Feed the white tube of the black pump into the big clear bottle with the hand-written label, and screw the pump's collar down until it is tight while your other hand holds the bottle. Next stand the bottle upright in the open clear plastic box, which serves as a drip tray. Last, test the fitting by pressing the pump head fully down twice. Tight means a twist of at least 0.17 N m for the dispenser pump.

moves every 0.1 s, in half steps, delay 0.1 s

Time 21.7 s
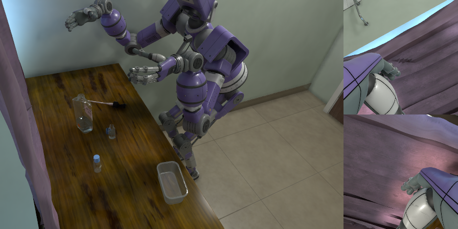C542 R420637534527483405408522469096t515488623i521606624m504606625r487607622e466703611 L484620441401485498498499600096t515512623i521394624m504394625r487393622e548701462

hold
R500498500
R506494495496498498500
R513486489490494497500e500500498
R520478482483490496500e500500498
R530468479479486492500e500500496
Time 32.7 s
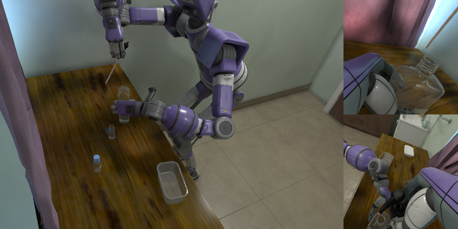C542 R465647500521597514526508404025t515527624i521568625m504567625r488563622e454642573 L469711493480557579597500525045t516486624i521426625m504425625r487425621e575704461

R504460477505488451500t503525491i499482494e526456461 Le500498500
R504478481504490459500e523470465 L500502500
R503502486503492470500e516492476
R501514490502496480500
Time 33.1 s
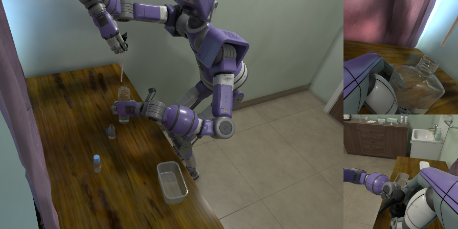C542 R467640496550584520535502407024t515528624i522568625m504566625r488563622e458636566 L469711493480557579597500525045t516486624i521427625m504425625r487425621e575703461

Rm501494497
hold
hold
R498504500498500502500
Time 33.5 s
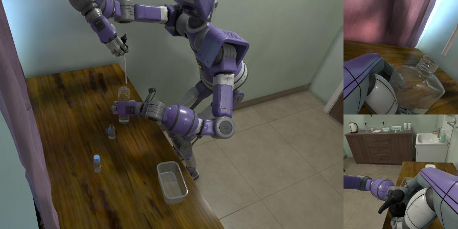C542 R467641495555581522537500407024t515528624i522568625m504567624r488563622e459637565 L469711493480557579597500525045t516486625i521427625m504425625r487425621e575703461

R498508502494500505500
R498514502493500507500
R496520502494500505500
R498528500496500502500
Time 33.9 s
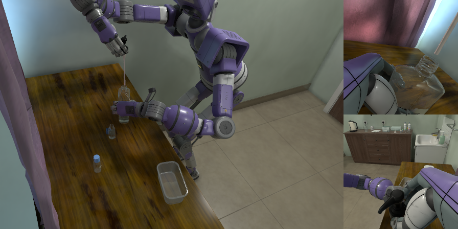C542 R467644495552584518537498407024t515528624i522568625m504567624r488563622e457640568 L469711493480557579597500525045t516486625i521427625m504425625r487425621e575703461

R500538500 Lt499473494
R500556502t504525491i498481494m500493498
R502572500
R502582500
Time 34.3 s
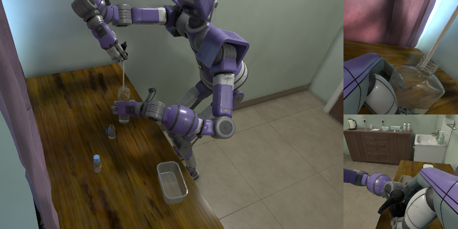C542 R467654496551584517537497407024t515528624i521568625m504567624r488563622e454648571 L469711493480557579597500525045t516486624i521427625m504425625r487425621e575703461

R502582500
R502586500e492546519
R500582500e496544519
R500570502e497538512
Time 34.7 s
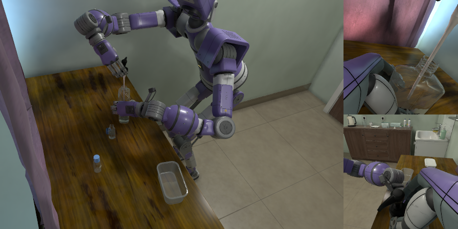C542 R467672496551584518537497407024t516528624i520568625m504566624r488563622e453659574 L469711493480557579597500525045t516486624i521427625m504425625r487425621e575704461

R500556500t502524491i500482494m500494498e501534508
R500548500e503530506
R500540500e502524504
R500524500e500510504
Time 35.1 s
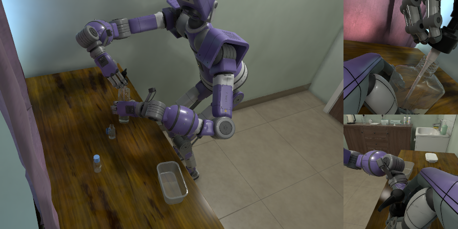C542 R468683496552584517537497407024t516528624i521568625m504566624r488563622e453666576 L469711493480557579597500525045t515486624i521427625m504425625r487425621e575704461

hold
Rt501525491i499481494m501494498
hold
hold
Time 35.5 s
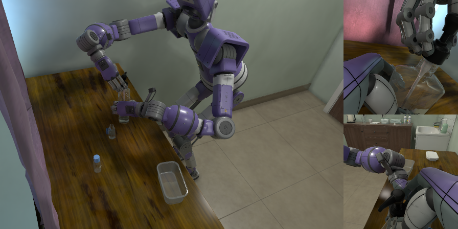C542 R468685496551584517537497407024t515528624i520568625m504566624r488563622e453666576 L469711493480557579597500525045t515486624i521427625m504425625r487425621e575704461

R498500500t502522493i500483495m501495498
R498500502t502516496i500486496m500496499
R498504502
R500510500m500496499
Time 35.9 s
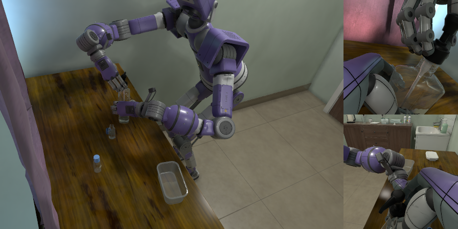C542 R467685496551584517537497407025t515527624i521568625m504567624r488563622e453666577 L469711493480557579597500525045t515486624i521427625m504425625r487425621e575704461

R500512500t502517495
R500512500
R500512500
R500512500
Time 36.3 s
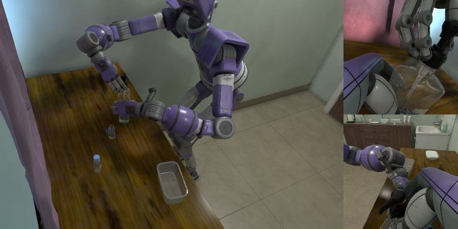C542 R468688496551584517537497407025t515527624i521568625m504566625r488563622e453667577 L469711493480557579597500525045t515486624i521427625m504425625r487425621e575704461

R500510500
R500500500t502519494i499485496 L500500500
Rt501521493i499484495m501496498
hold
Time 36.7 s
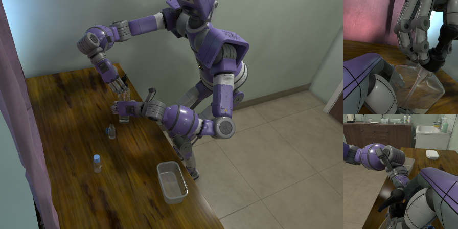C542 R468688496551584518537497407025t515528624i521568625m504566624r488563622e453668577 L469711493480557579597500525045t515486624i521427625m504425625r487425621e575704461

hold
hold
hold
hold
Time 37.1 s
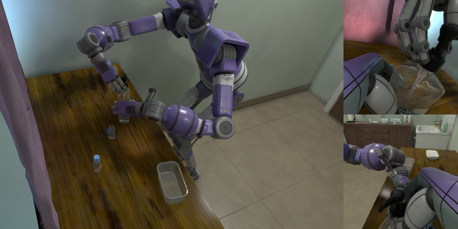C542 R468688496551584518537497407024t515528624i521568625m504566624r488563622e453668577 L469711493480557579597500525045t515486624i521427625m504425625r487425621e575704461

Rt501517495i500485496m500496499e505514493
Re513528487
Rt502519494i499485495e516534482
Rt502522493i499483494m500495498e518534480
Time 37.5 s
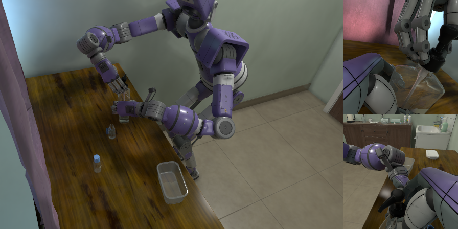C542 R468688496551584517537497407025t515528624i522568626m504566624r488563622e455672575 L469711493480557579597500525045t515486624i521427625m504425625r487425621e575703461

Rt502524492i499481494m500494498e522534478
Rt502526491i499481494e520528480
hold
hold
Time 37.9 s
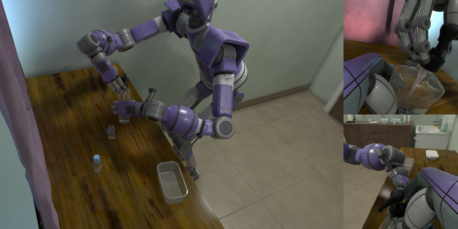C542 R468688496552584517537497407024t515528624i521568625m504566624r488563622e459678571 L469711493480557579597500525045t515486624i521427625m504425625r487425621e575704461

hold
R498500502498516502500e489506529
R498500504498536502500
R499502508498558500500e484536580
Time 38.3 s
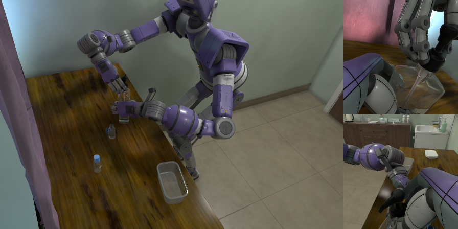C542 R467688496552585513529497404024t515528624i521568625m504566624r488563622e457680577 L469711493480557579597500525045t515486624i521426626m504425625r487425621e575703461

R501502508498576498500e489542590
R501502510500582498500e497540585
R503502508500584498500e503534568
R505502508498584500500e507528550 L500500500
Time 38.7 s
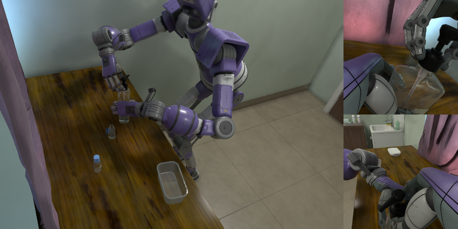C542 R468688497551585484476497403024t515528624i521568625m504566624r488563622e456687594 L469711493480557579597500525045t515486624i521426626m504425625r487425621e575704461

R507502507500584500500e511524525
R507502505500582500500
R506502503500582500500t503525491i499480493
R508502501498584500500
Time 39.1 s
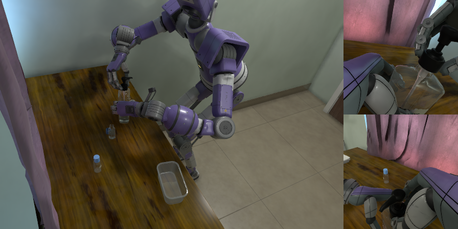C542 R468689497532585458425496434024t515528624i521568625m504566624r488563622e458692594 L469711493480557579597500525045t515486624i521426626m504425625r487425621e575703461

R508500501498584500500
R506500499500568500500e507486435
R504500500500550500500e491464453
R500500500500526500500
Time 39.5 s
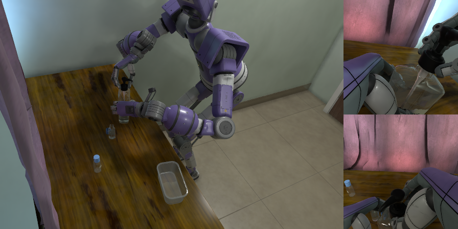C542 R469689497506584446402496483024t515528624i521568625m504566624r488563622e460690582 L469711493480557579597500525045t514486624i521426626m504425625r487425621e575704461

hold
hold
Rt503519494i499485495m501496498 Lt501474495i499515497r501504499
Rt501506499i500495499m500499500
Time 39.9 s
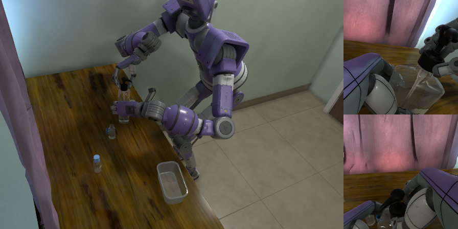C542 R469689497503584446401497490024t515528624i521568625m504566624r488563622e460689581 L469711493480557579597500525045t515486624i521426626m504425625r487425621e575704461

R500500500500502502500t500499500i500501500m500501500r500501500
Ri500501500m500501500r500502500
Rt500499500i500502500m500502500r500503500
Rt500498500i500502500m500503500r500503500
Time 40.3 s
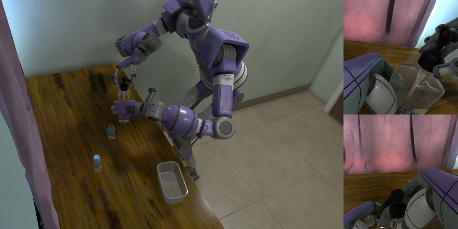C542 R469689497502584446401496490028t515526624i522570626m504567624r488564622e460689581 L469711493480557579597500525045t515486625i521427626m504425625r488425621e575704461

Rt500494500i500505500m500506500r500507500
Rt500487500i500510500m500511501r500510500
Rt500484500i500514500m500516501r500516500
Ri499510500m500511501r500514500
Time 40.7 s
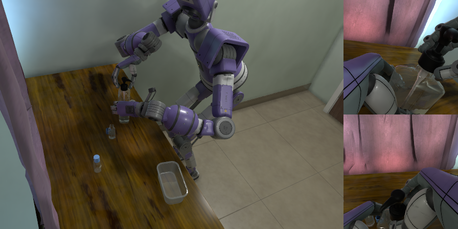C542 R469689497502584446401496490046t515517624i522578626m504577625r488574622e460689581 L469711493480557579597500525045t515486625i521427626m504425625r488425621e575704461

Rt500495500
hold
hold
hold
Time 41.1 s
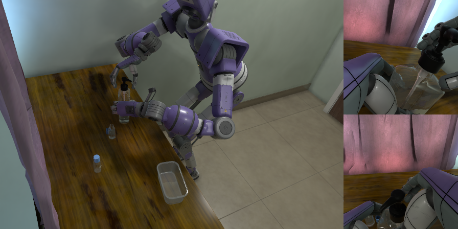C542 R469689497502584446401496490062t515508624i521585626m504585626r488585622e460689581 L469711493480557579597500525045t515486625i521427626m504425625r488425621e575704461

hold
R502500498e494490503
R504500498e490484503
R504500498e490484501
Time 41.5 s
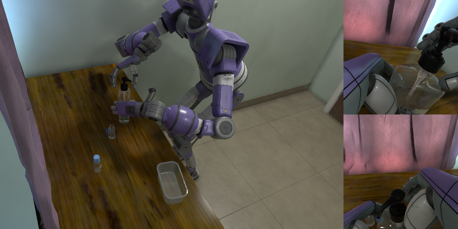C542 R469689497502584446401496490062t515509624i521585626m504585626r488585622e459687581 L469711493480557579597500525045t515486625i521427626m504425625r488425621e575703461

R506500497500496500500e492486501 Lt502473495i499514497r500503500
R504498498504482500500e489488513
R502498498506466499500
R498498496510446503500
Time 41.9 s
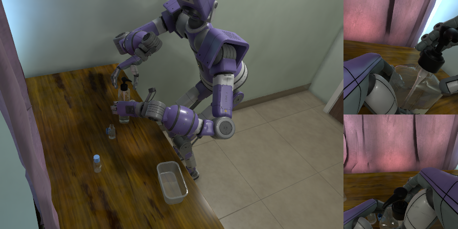C542 R470689496507585448402496481062t515509624i521585626m504585626r488585622e457685584 L469711493480557579597500525045t515486625i520427626m504425625r488425621e575704461

R496500496513428505500e476478559
R491498495515412507500
R493498493513402509500
R495496492511398513500
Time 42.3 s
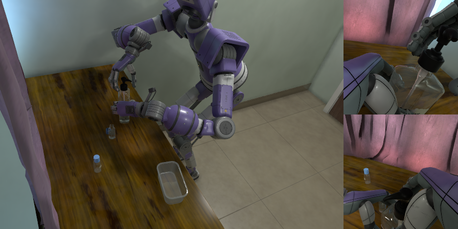C542 R470689496527590467426497432062t515509624i521585626m504585626r488585622e452679594 L469711493480557579597500525045t516486625i520427625m504426625r487426621e575704461

R497496492510400515500
R499496492506398517500
R501498492502398518500
R501498494500398520500
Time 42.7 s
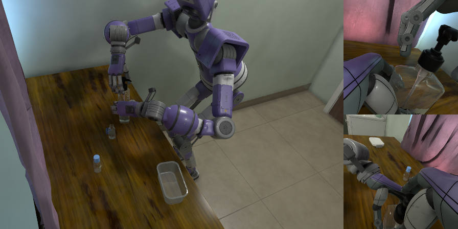C542 R470689496531595495491498400062t515509624i521585626m504585626r488585622e451673588 L469711493480557579597500525045t516486625i520427625m504426625r487426621e575704461

R504498496496396521500
R506500497492398519500 Lt500473495i500514497r501503499
R506500499490396517500
R504500500488400515500e521458433
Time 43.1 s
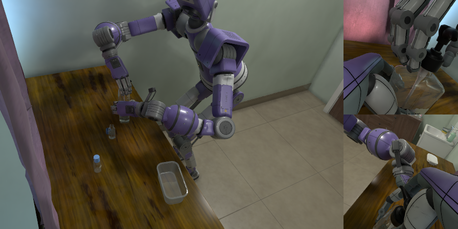C542 R470688495515598509562498422062t515509624i521585626m504585626r488585622e455668573 L469711493480557579597500525045t516486625i520427625m504426625r488426621e575704461

R504500502485398512500e518440442
R500500504485406510500e515432452
R494500505486418505500e520444458
R490498505488436503500e517452466
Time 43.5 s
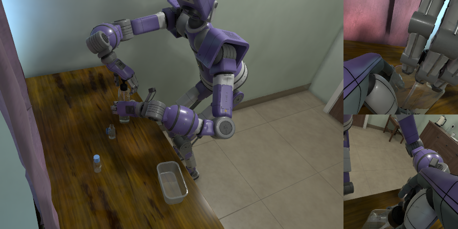C542 R470688496501600505598500481062t515509624i521585626m504585626r488585622e459656563 L469711493480557579597500525045t516486625i520427626m504426625r488426621e575704461

R490500505492452501500e514460480
R494500503496474502500
R498500500
R500502500500500500500
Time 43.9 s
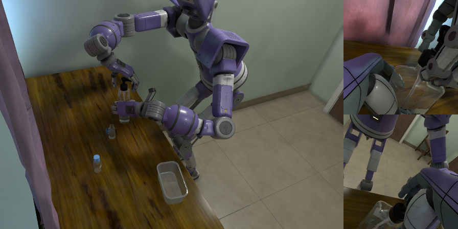C542 R469688496500600500599500510062t515509624i521585626m504585626r488585622e461650560 L469711493480557579597500525045t516486625i520427626m504426625r488426621e575704461

Lt499473495i500514497r500502500
Rt500505500i500499500m500497500r500497500
Rt500510500i500493500m500491500r500492500
Rt500513500i500489500m500488500r500488500
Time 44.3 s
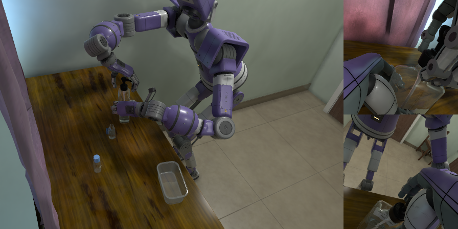C542 R469688496500600500600500510058t515511624i521585626m504583626r488584622e460651560 L469711493480557579597500525045t515486625i520427626m504426625r488425621e575704461

Rt500511500i500489500m500488500r500488500
Rt500510500i500488500m500487500r500488500
Rt500509500i500488500m500494500
Rt500504500i500493499m500494499r500494500
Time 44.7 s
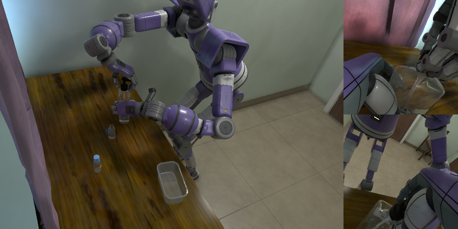C542 R469688496500600500600500510029t515525624i521570626m504568626r488568622e460651560 L469711493480557579597500525045t515486625i520427626m504425625r488425621e575704461

Rt500503499m500497499r500494500
Rt501514496i500492497m500494498
Rt502521494i500489497m500493498
Ri500489497m501493497
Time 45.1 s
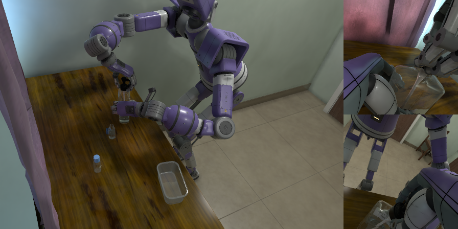C542 R469688496500600500600500510025t515526624i521567625m504566626r488562622e460651560 L469711493480557579597500525045t515486625i520427626m504425625r488425621e575704461

Rt501520494i499487497m501492497r500498500
hold
hold
Rt501519494
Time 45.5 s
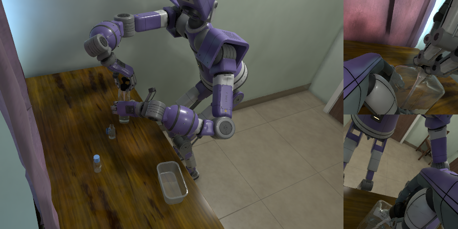C542 R469688496500600500600500510025t515527624i521567626m504566625r488560622e460651560 L469711493480557579597500525045t515486625i520427626m504425625r488425621e575704461

hold
Rt501517495i500489497
hold
Rm500493498
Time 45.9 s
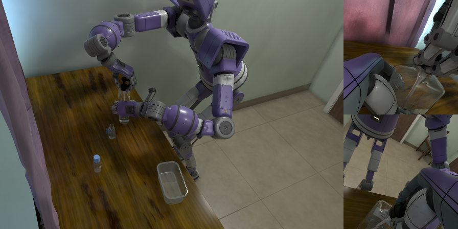C542 R469688496500600500600500510025t515527624i521567626m504566625r488560622e460651560 L469711493480557579597500525045t515486625i520427626m504425625r488425621e575704461

Rt500516496
R498500500500502500500
R500500500500516500500
R500500500500532500500t501515496i499490497
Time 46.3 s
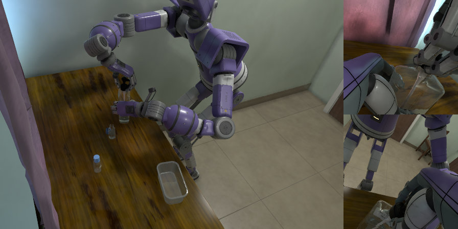C542 R469688496500600500600500508025t515527624i521566626m503566626r488560622e460651561 L469711493480557579597500525045t515486625i520427626m504425625r488425621e575704461

R498500500500554500500
R500500500500570500500i499491498e463510572
R500500500498584500500t502517495i500490497 Lt501473495r499503500
R500500500498596500500t503519495i500489497e463498590
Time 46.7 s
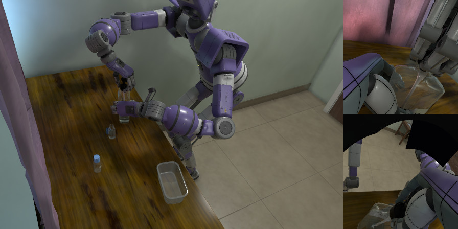C542 R469688496499600500594501466025t514526624i521566626m503566626r488560622e452653575 L469711493480557579597500525045t515486625i520427626m504425625r488425621e575703461

R500500500498598498500t503521494i499488496m501492497
R502500500498600498500
R502500498498598498500t503520494e488464558
R502500498500596498500
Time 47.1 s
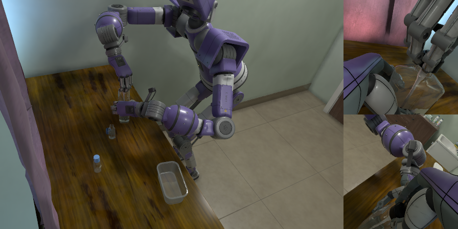C542 R469689496499600500549500413024t514527624i521566625m504566626r488560622e448649590 L469711493480557579597500525045t515486625i520427626m504425625r487425622e575704461

R500500498500596498500t503521493
R500500498498594500500t503522493i499487496
R500500498498598500500m500491497 Lt500474495i500514497r500504499
R500500498498598498500e514466458
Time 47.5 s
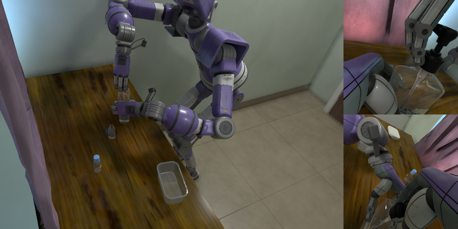C542 R469689496499600500481500402024t515527624i521566625m504566626r488560622e449640590 L469711493480557579597500525045t515486625i520427626m504425625r487425622e575704461

R500500496498600498500
R498500496500600500500
R498500496500602500500e534482416
R498500498500598500500
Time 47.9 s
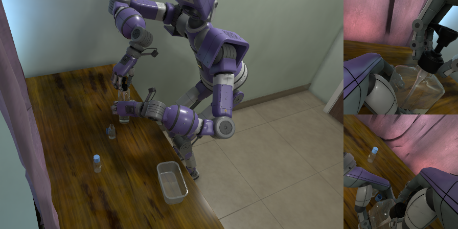C542 R469689496500600500421500439024t515527624i520566625m503566626r488560622e454635576 L469711493480557579597500525045t515486625i521427626m504425625r487426621e575703461

R498500500500600500500e546482417
R498500500500600502500e552476420
R500500498500594502500t503521494i500488497m501492497
R500500500500584500500
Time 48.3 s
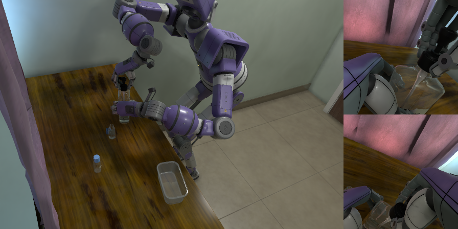C542 R469689496500600500400500506024t515527624i520566625m503566626r488560622e463632560 L469711493480557579597500525045t515486625i521427626m504425625r487426621e575704461

R498500500500568500500e531510455
R498500500500548502500t502520494
R500500500500528502500t501515496i499491498m501494498
R500500500500510500500t501513497i500492498
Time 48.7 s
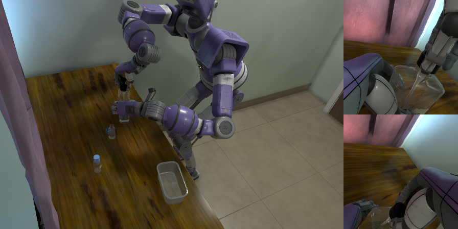C542 R468689496500600500413500549024t515527624i521566626m504566626r488560622e468634553 L469711493480557579597500525045t515486625i521427626m504425625r487426621e575703461

hold
Rm500494498
Rt501511497i499494498m500495498
Rt500505499i499497499m500498499
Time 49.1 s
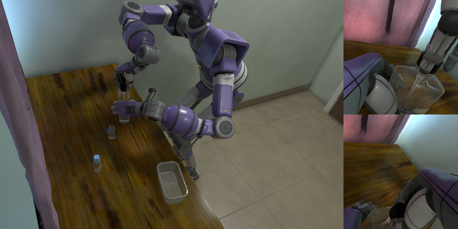C542 R468689496500600500414500551025t515526624i521566626m504566626r488560622e468634553 L469711493480557579597500525045t515486625i521427626m504425625r487426621e575703461

Rt500499500i500501500m500501500
Rt500499500r500501500
Rt500499500i500502500m500502500r500503500
Rt500498500i500502500m500502500r500504500
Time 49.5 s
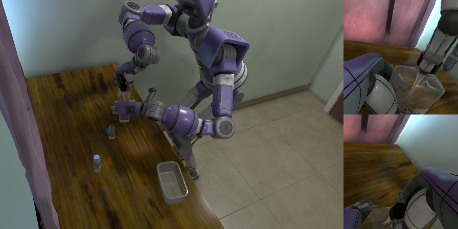C542 R468689496500600500414500551029t515524624i521567626m504567626r488560622e468634553 L469711493480557579597500525045t515486625i521427626m504426625r487426621e575703461

Rt500496500i500505500m500505500r500506500
Rt500491500i500509500m500509500r500515500
Rt500488500i500513500m500513500
Rt500488500i500513500m500513500r500517500
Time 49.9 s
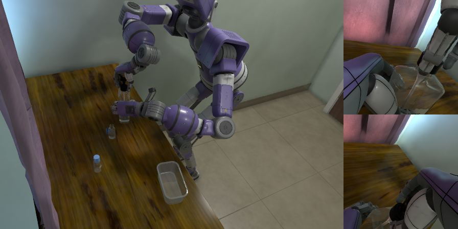C542 R468689496500600500414500551042t515518625i521575626m504575626r488572622e468634553 L469711493480557579597500525045t515486625i521427626m504426625r487426621e575703461

Rr500512500
hold
hold
hold
